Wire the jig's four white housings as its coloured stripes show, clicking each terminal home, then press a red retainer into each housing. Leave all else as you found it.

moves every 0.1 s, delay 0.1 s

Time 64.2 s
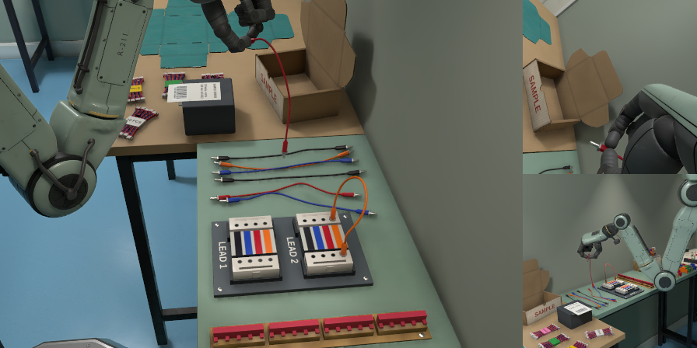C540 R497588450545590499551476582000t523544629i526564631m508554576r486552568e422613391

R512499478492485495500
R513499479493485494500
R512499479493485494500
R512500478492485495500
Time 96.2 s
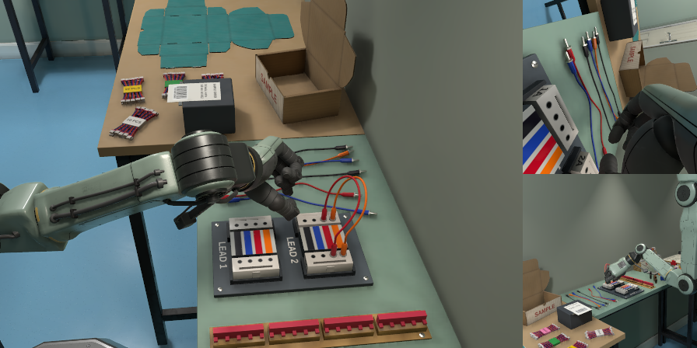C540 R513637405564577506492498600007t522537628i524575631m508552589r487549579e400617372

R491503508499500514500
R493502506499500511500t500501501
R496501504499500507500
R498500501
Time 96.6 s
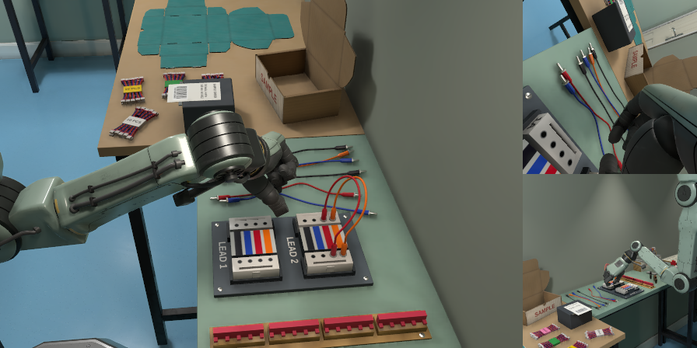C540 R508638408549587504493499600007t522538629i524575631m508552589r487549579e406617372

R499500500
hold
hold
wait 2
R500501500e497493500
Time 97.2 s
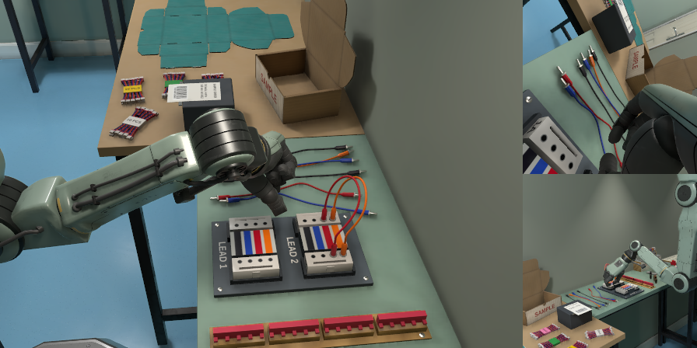C540 R508639408547588504493499600006t522538629i524575631m508552589r487549579e407617372

Re495487500
Re495484500
Re494484500
Re494483500
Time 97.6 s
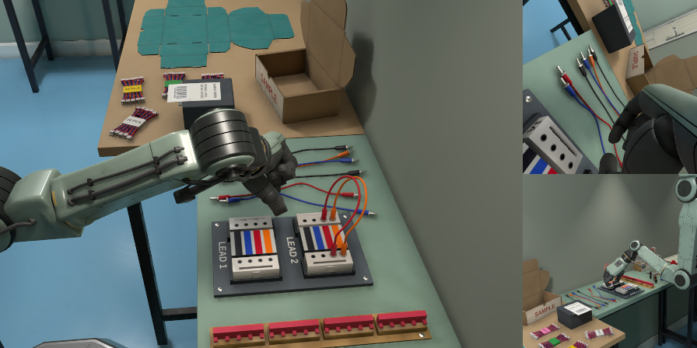C540 R508639408547588504493499600006t522538629i524575631m508552589r487549579e406612372

R500500500e495483500
Re496484500
Re497487500
R500499500
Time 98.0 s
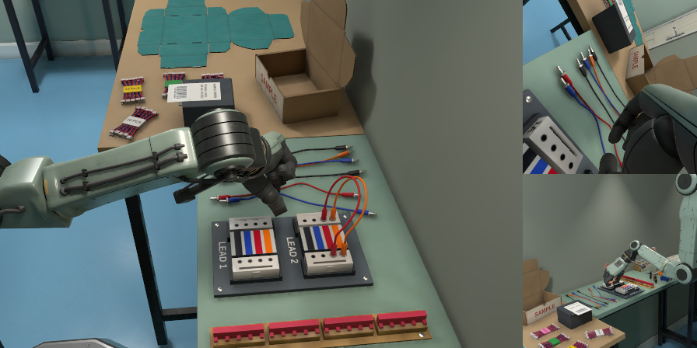C540 R508639408547588504493499600006t522538629i524575631m508552589r487549579e403603372

Re499496500
hold
hold
hold
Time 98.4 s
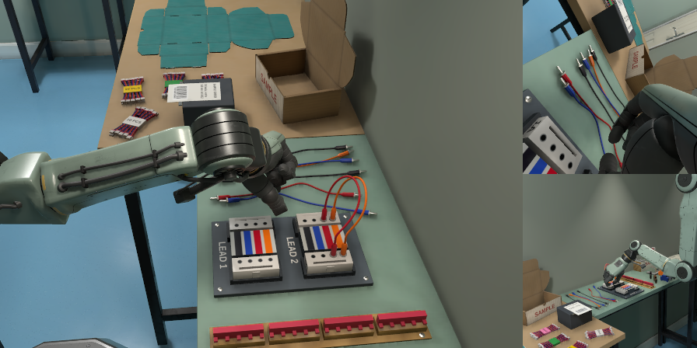C540 R508639408547588504493499600006t522538629i524575631m508552589r487549579e403602372

hold
R497501502500501505500
R495502505500501510500
R494502507500500514500
R493503508499500516500
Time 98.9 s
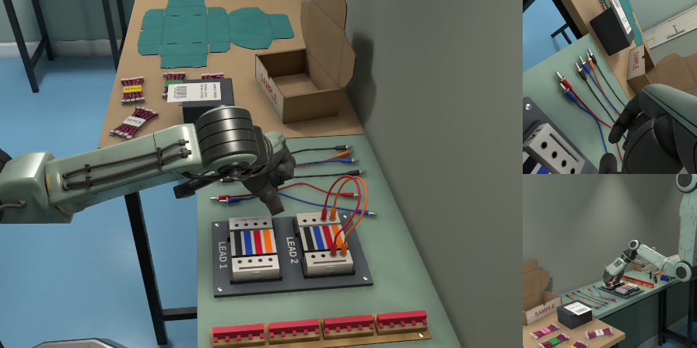C540 R506639409541591504494499600006t522538629i524575631m508552589r487549579e406602372

R492504508499501517500
R492504508500501518500
R492503508500501518500
R492502508499501517500
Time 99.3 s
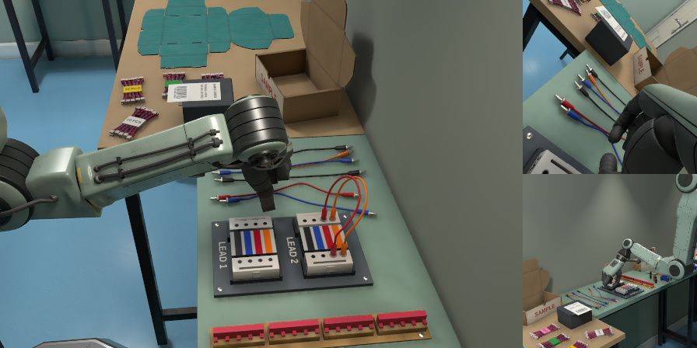C540 R502641412516599502495498600006t522538629i524575631m508552589r487549579e415601373

R492501508499500517500
R491500509499500518500
R491500509499501518500
R492502508499501517500
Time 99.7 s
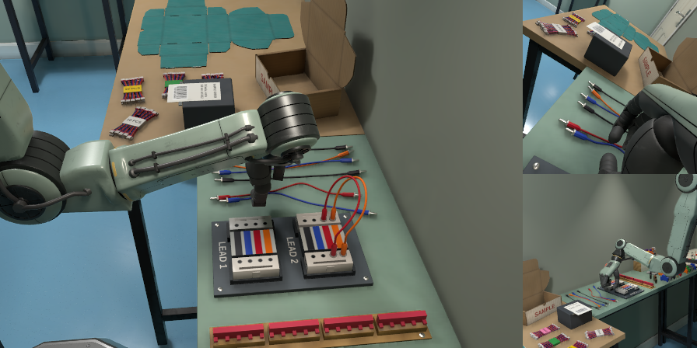C540 R497642416489599500496499600006t522538629i524575631m508552589r487549579e425600374

R492509506500501515500
R493514505500501513500
R495513503500501509500
R498508501500500504500
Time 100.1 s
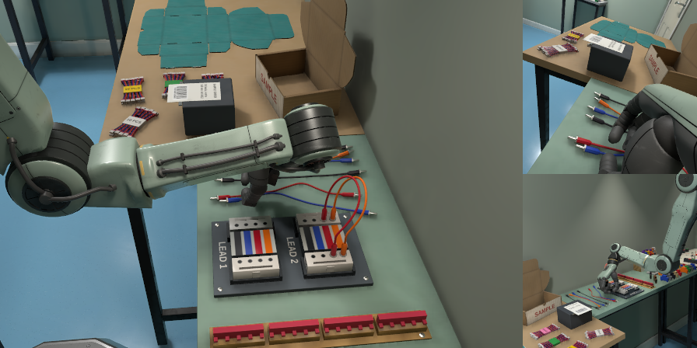C540 R492646419466594500498500600006t522538629i524575631m508552589r487549579e432598376

R499504500
hold
hold
hold
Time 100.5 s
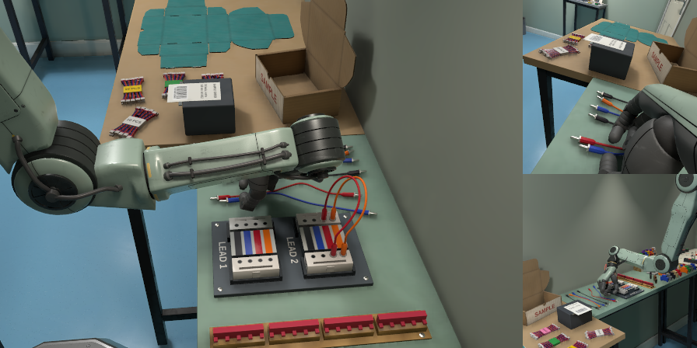C540 R491648419462593500498500600006t522538629i524575631m508552589r487549579e433597376

R499501500499501500500
R497502501499501501500
R496502501500501501500
R496502501500501501500
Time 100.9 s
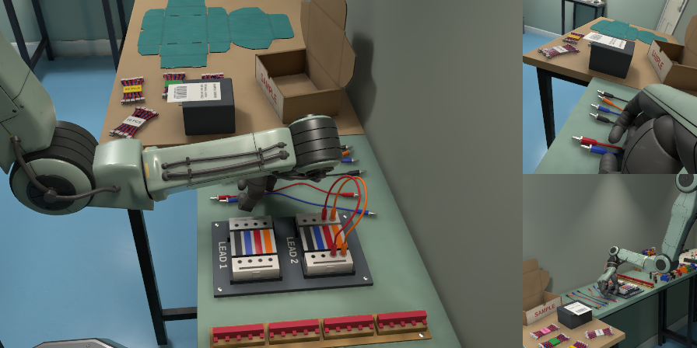C540 R490648419462592499499500600006t522538629i524575631m508552589r487549579e433598376

R496502501500501501500
R495502502500501501500
R495502502500501501500
R495503501500501501500
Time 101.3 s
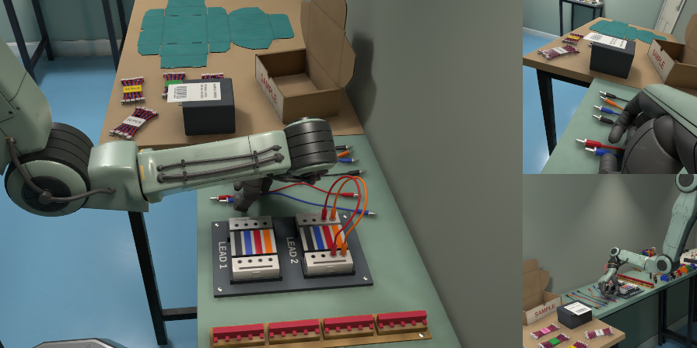C540 R488649420460592500501500600006t522538629i524575631m508552589r487549579e431598376

R495503501500501501500
R496503501500501501500
R498504501500501501500
R499505500
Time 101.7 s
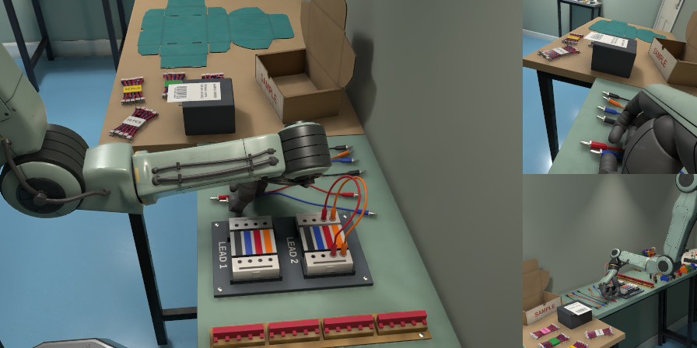C540 R486651420459591500502501600006t522538629i524575631m508552589r487549579e429599376

R499505500
R500505500
R500504500
R500503500
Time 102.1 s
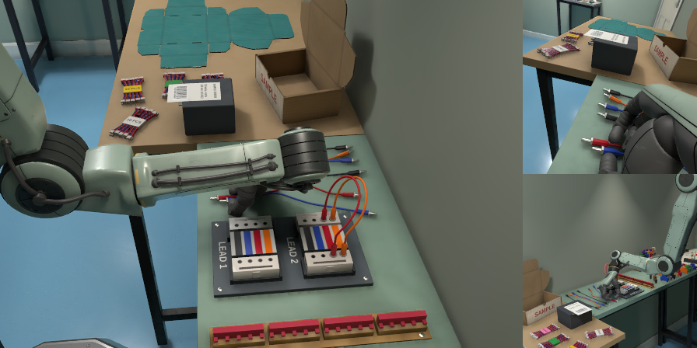C540 R486653420458591501503500600006t522538629i524575631m508552589r487549579e429599376

R500503500
R500503500
R500504500
R500500500t500499500i500499500
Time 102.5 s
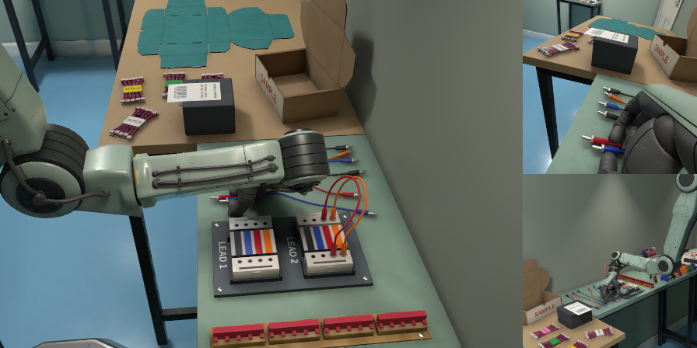C540 R486654420459591501503500600005t523539628i524575630m508552589r487549579e429599376

hold
hold
hold
hold
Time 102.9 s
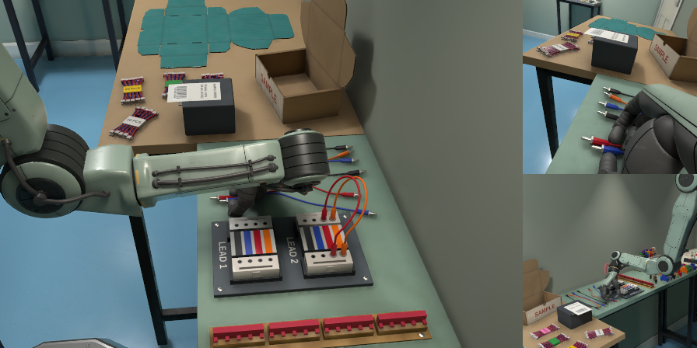C540 R486654420459591501503501600006t523538628i524574631m508552589r487549579e429599376

Rt499500500i499500500
hold
Rt500502500i500498500
Rt500504500i501495500
hold
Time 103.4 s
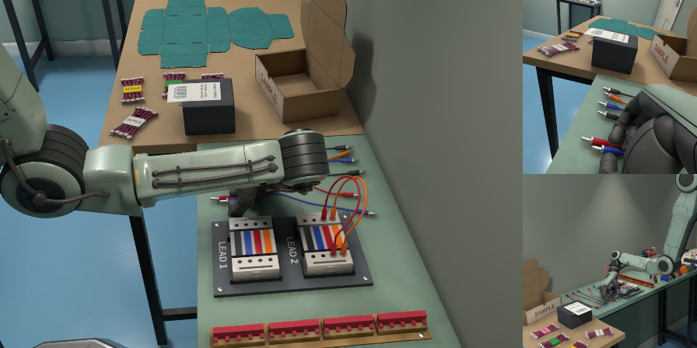C540 R486654420459591501503501600005t522538628i524574631m508552589r487549579e429599376

Rt500504500i501495500
Rt500498500i500495500
Rt500500499i500498499
Rt500504498i500496497m500500497r500500498
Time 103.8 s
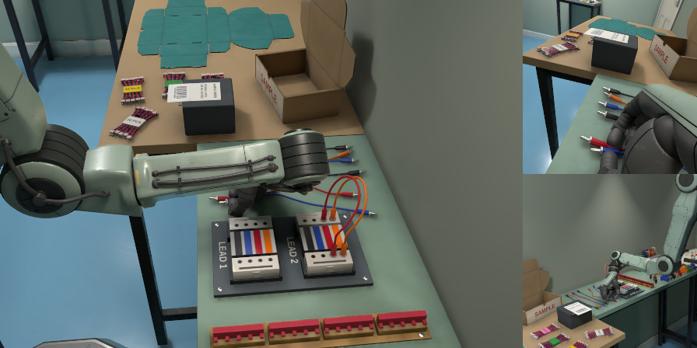C540 R486653420459591501503500600001t522541629i525569631m508552589r487549579e429599376

Rt501507498i501495497m500500496r500500496
hold
Rm500500496r500500496
Rm500500496r500500497
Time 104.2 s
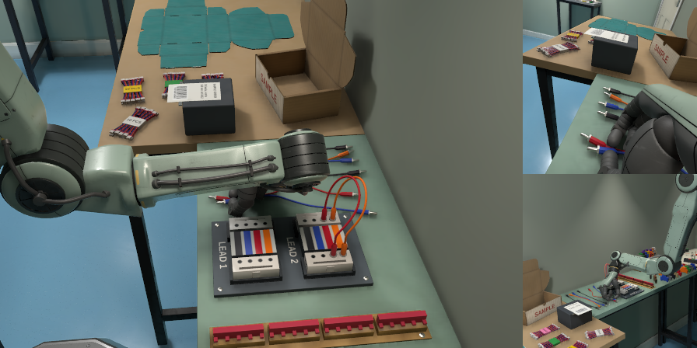C540 R486654420459591501503501600000t522542628i525567630m508552586r487549576e429599376

Rm500500496r500500497
Rm500500496r500501497
Rm500500496r500501497
R500501500r500501497
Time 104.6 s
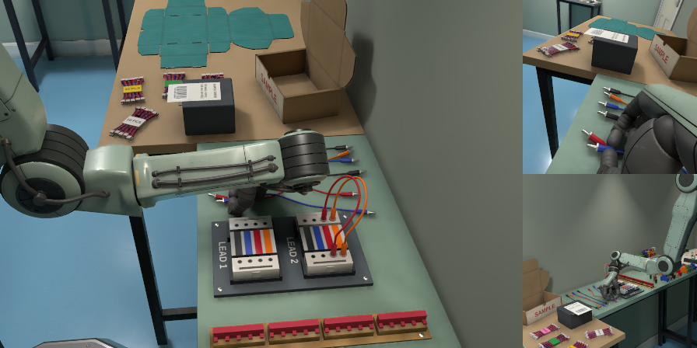C540 R486654420459591501503501600000t523543628i525567630m508553581r487549572e429599376

Ri501495498m500501497r500501497
hold
Rt500504498m500501498r500501498
Rr500502499
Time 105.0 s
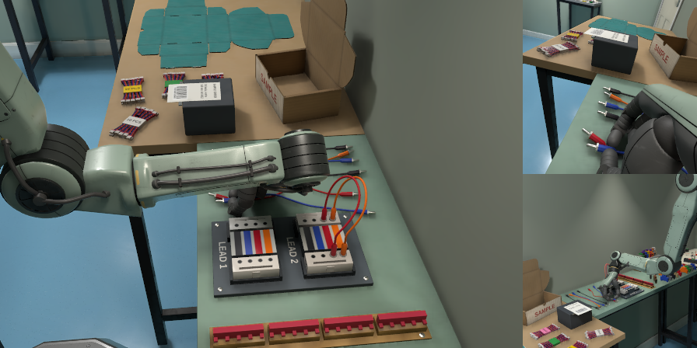C540 R486654420459591501503500600000t523543628i525567630m508553577r487550569e429599376

hold
hold
hold
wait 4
R499498500
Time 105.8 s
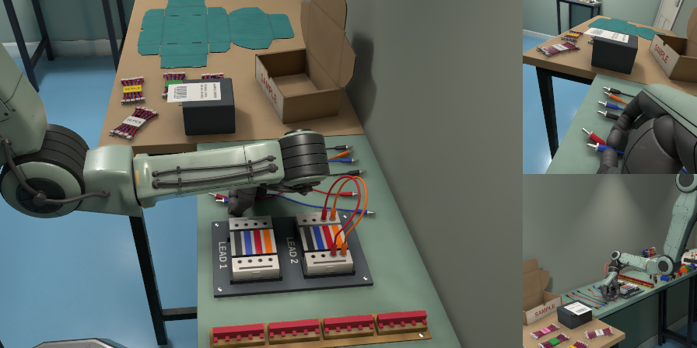C540 R486654420459591501503500600000t523543628i525567630m508554576r487552568e429599376

R499495500
R500491500
R500488500
R500486500
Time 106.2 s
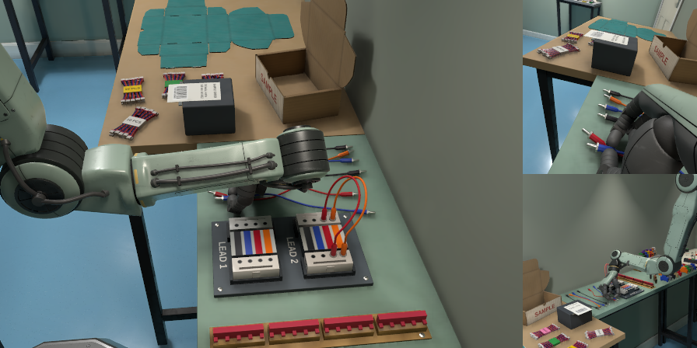C540 R486652420459591501503501600000t523543628i525567631m508554576r487552568e429599376

R500486500
R500489500
R500493501
hold
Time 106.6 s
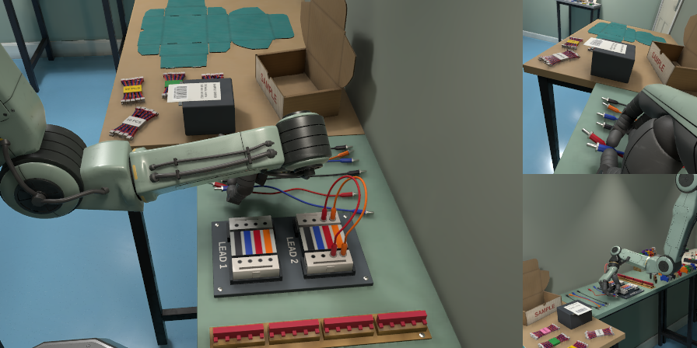C540 R486646420459591501503501600000t523544628i525567631m508554576r487552568e429599376

hold
hold
hold
R503502504500504500500
R507504508500508499500
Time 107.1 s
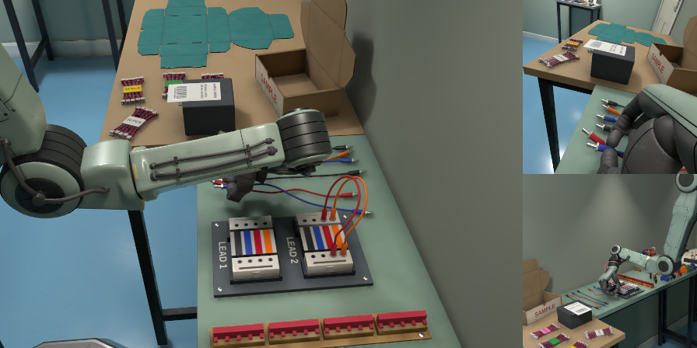C540 R486645421459591501504501600000t523544628i525567631m508554576r487552568e429599376

R510504513500511498500
R511504515500514498500
R509507513501514498500
R507510510501511498500
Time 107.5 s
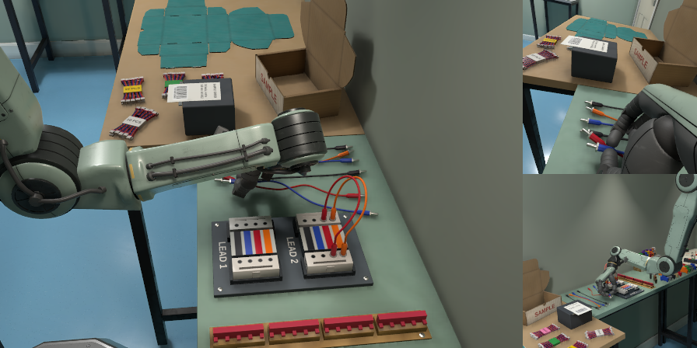C540 R491647427461592508522500598000t523544628i525567631m508554576r487552568e426599376

R504509506500507499500
R501506502
hold
R500501500
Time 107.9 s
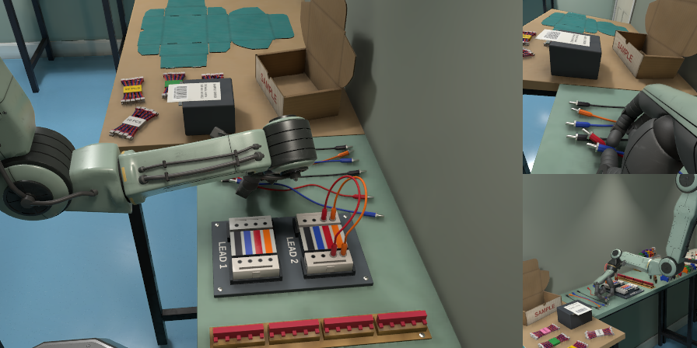C540 R492651429463592512530500595000t523544628i525567631m508554576r487552568e425600376

hold
hold
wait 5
R499502500
R499504500500501499500
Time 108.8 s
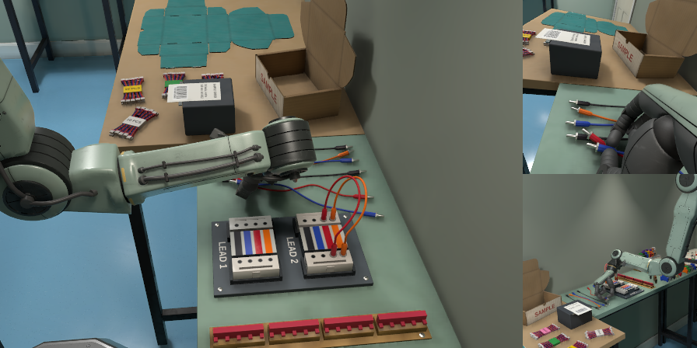C540 R492651429463592512530500595000t523544628i525567631m508554576r487552568e424600376

R500504500
R500503500
R500504500
R500504500
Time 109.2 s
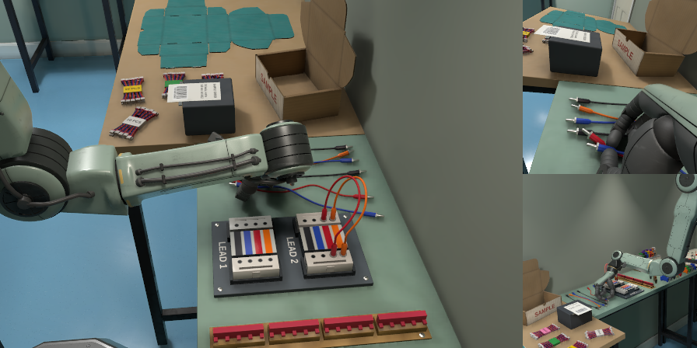C540 R492653429464592512531500595000t523544628i525567631m508554576r487552568e424600376

R500503500
R500503500
hold
R500500500
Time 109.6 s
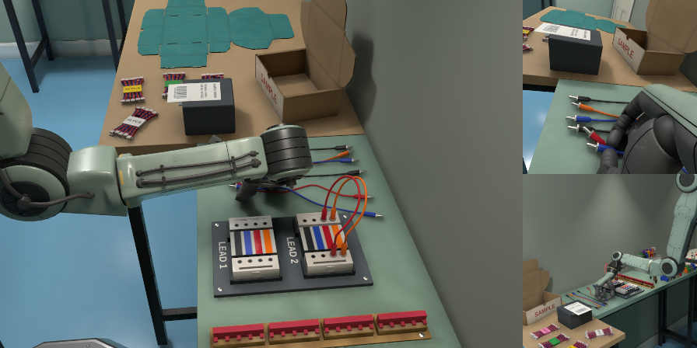C540 R492654429464592512531499595000t523543628i525567630m508554576r487552568e424600376

hold
hold
hold
hold
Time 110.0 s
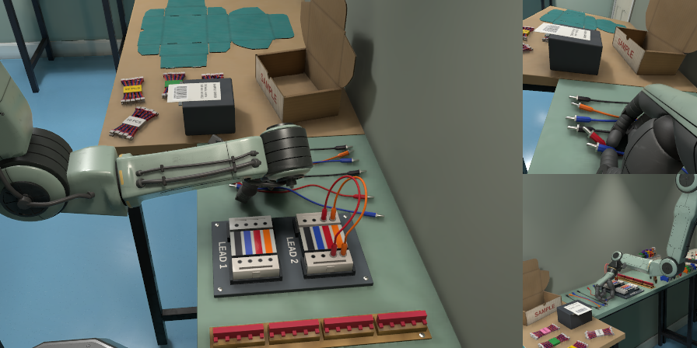C540 R492654429464592512531500595000t523543628i525567630m508554576r487552568e424600376

hold
Rt500505499i501495498
Rt499503499i500497498m500500502r500499501
Rt499499500i500502499m500499507r500498505
Rt499496500i499507500m500499510r500497510
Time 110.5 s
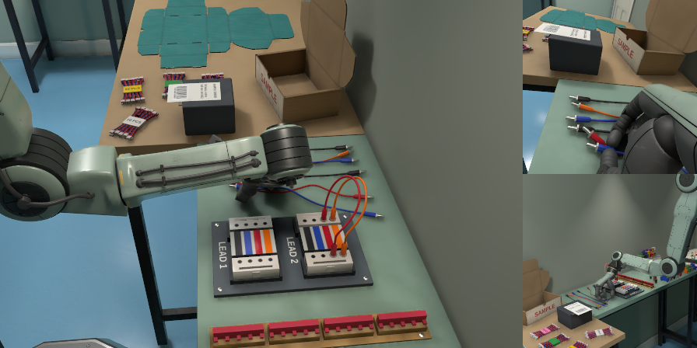C540 R492654429464592512531500595000t523543628i525567631m508554577r487552568e424600376

Rt499495500i499507500m500499510r500499508
Rt499495501i499507501r500499507
Rt499495501i499503500m500500504r500499504
hold
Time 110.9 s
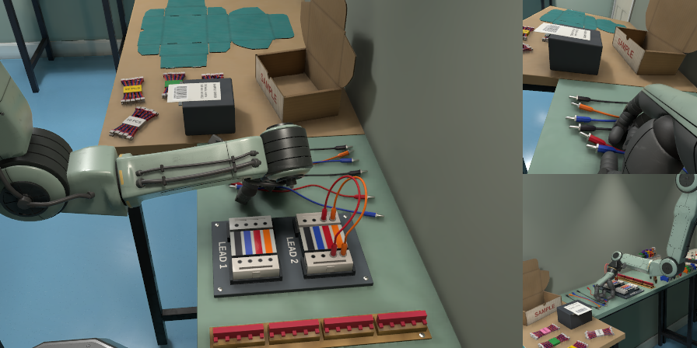C540 R492654429464592512531500595005t522539628i524574631m508552588r487549578e424600376

Rt500497501
hold
Ri500499500
R500496499t500502500i500497499m500500498r500500498
R500489499500499500500t500504499i501495498m500500496r500500496
R505482499500496501500t500501500i500501500m500500499r500500499
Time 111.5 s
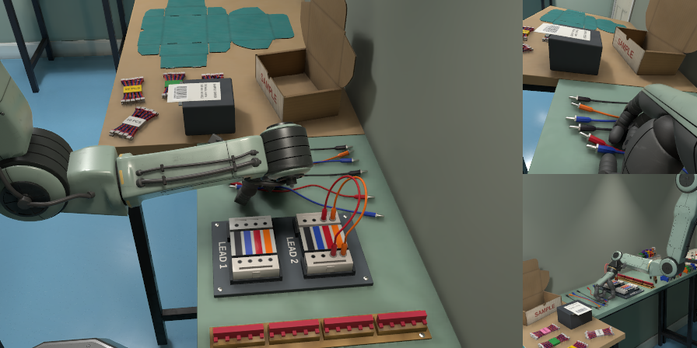C540 R492653429464592512531500595007t522537629i524574630m508552589r487548580e424600376

R512479497501493503500i500502501m500500502r500500502
R514487496501493503500
R510498498500494502500
R504505499
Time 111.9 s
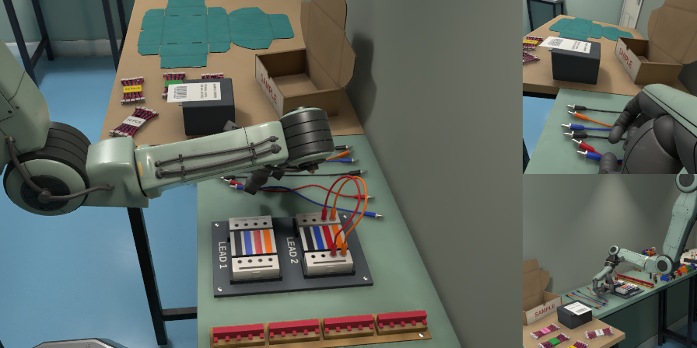C540 R496646428460591509522500598006t522538628i524575631m508552589r487548580e433597377

R500507500500499501500
R498505500
hold
hold
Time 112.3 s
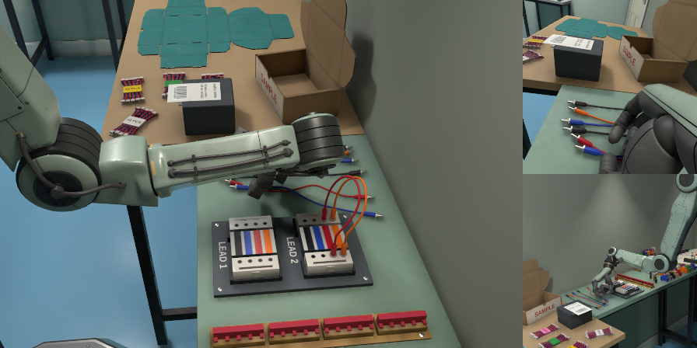C540 R496648428459591508520500598006t522538628i524575631m508552589r487548580e434597377

hold
R499501500
R497502501500499500500
R495502501
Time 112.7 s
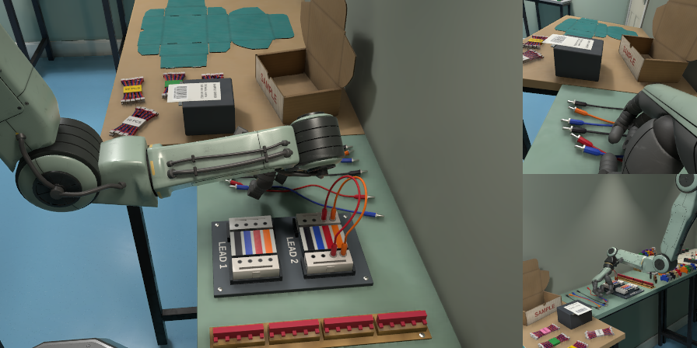C540 R496648428459591508520500598006t522538628i524575631m508552589r487548580e434597377

R494501501500499500500
R494501502
R495502502500499500500
R495502501
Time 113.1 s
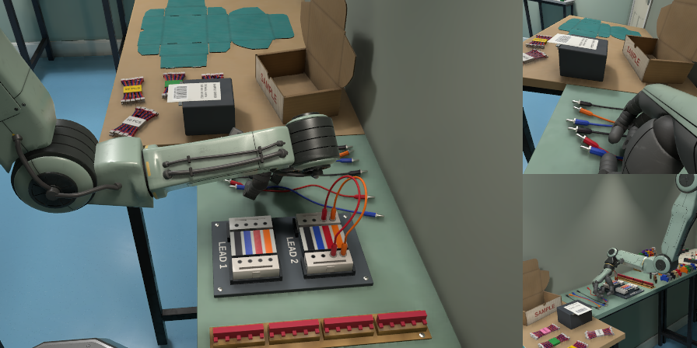C540 R494649428459591507518500598006t522538628i524575631m508552589r487548580e432598377

R495502501500499500500
R495502502
R495502502500499500500
R495501501
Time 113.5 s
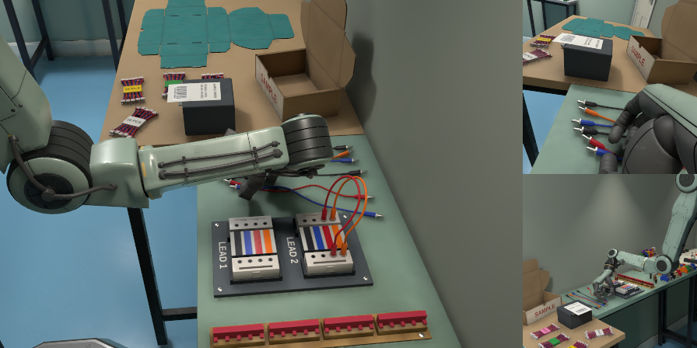C540 R492650429459591507517500599006t522538628i524575631m508552589r487548580e431598377

R496502500
R498504500
R500505500
R500506500
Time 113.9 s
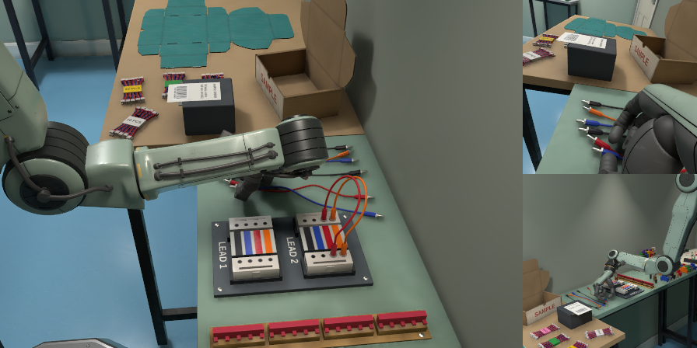C540 R490651429459591507516500599006t522538628i524575631m508552589r487548580e429598377

R500506500
R500504500
R500502500500499499500
R500502500
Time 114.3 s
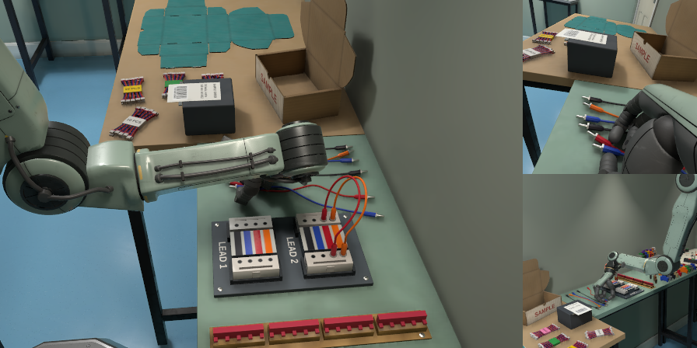C540 R490653429459591507516500599006t522538628i524575631m508552589r487548580e430598377

R500503500500500500500
R500504500
R500500500
Rt499500501i499500500
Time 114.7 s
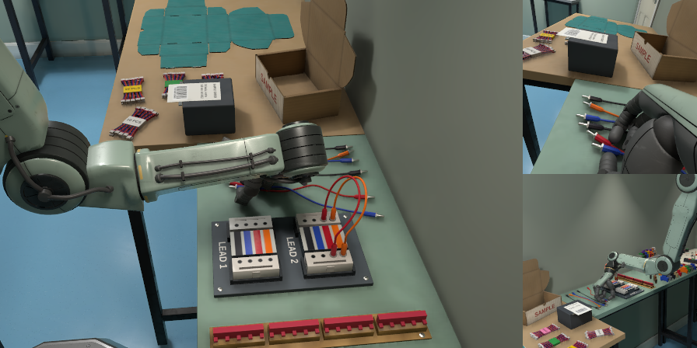C540 R490654429459591506515500599006t523538628i524574630m508552589r487548580e430598377

hold
hold
hold
hold
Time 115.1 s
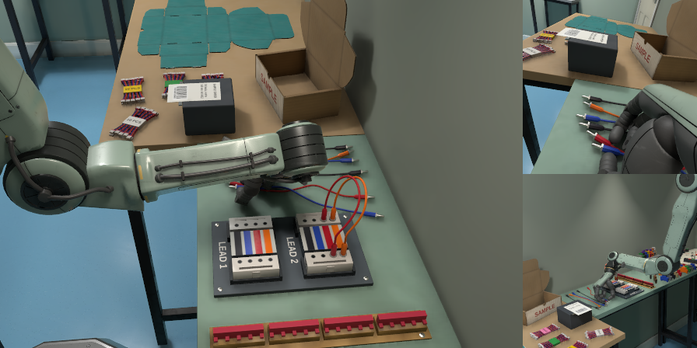C540 R490654429459591506516500599006t522538628i524575630m508552589r487548580e430598377

Rt500502500i501497500
Rt500504500i501495500
hold
Ri500495500
Rt500499500i500499500
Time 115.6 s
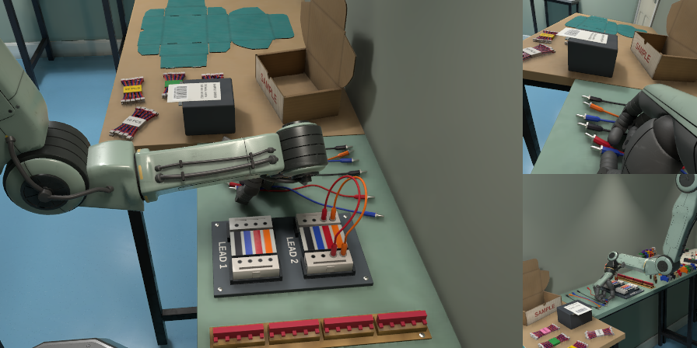C540 R490654429459591506516500599001t523541628i524571631m508552589r487548580e430598377

Rt500502499i500497498m500500498r500500498
Rt500505498i501494497m500500496r500500496
hold
Rm500500496r500500496
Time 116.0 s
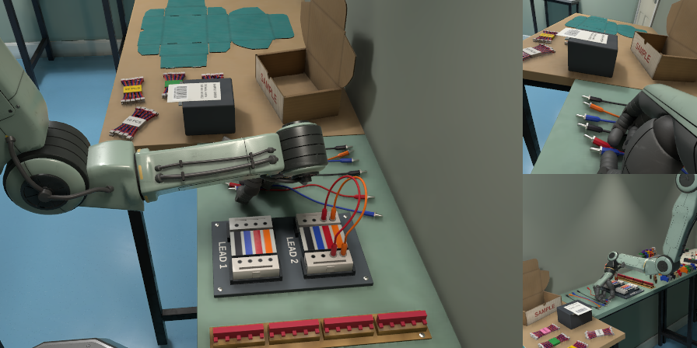C540 R490654429459591506516500599001t523541628i524570631m508552587r487548578e430598377

Rm500500496r500500497
Rm500500496r500500497
Rm500500496r500500497
Rm500500496r500501497
